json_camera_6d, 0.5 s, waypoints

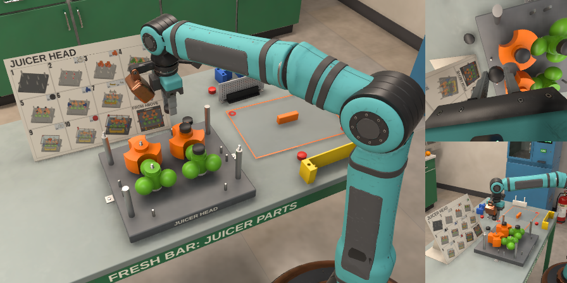R -120 -98 1179, 1 73 69, 44 61 -66, 32. Base. Camera 884, -1 -73 -68
{"arm": {"position": [-0.120, -0.098, 1.179], "rotation": [0.896, -0.314, 0.313, 0.443, 0.612, -0.655], "gripper": 0.032}, "base": [0.000, 0.000, 0.000]}

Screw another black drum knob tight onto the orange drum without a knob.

{"arm": {"position": [-0.158, -0.059, 1.144], "rotation": [0.151, -0.675, 0.722, 0.988, 0.094, -0.120], "gripper": 0.017}, "base": [0.000, 0.000, 0.000]}
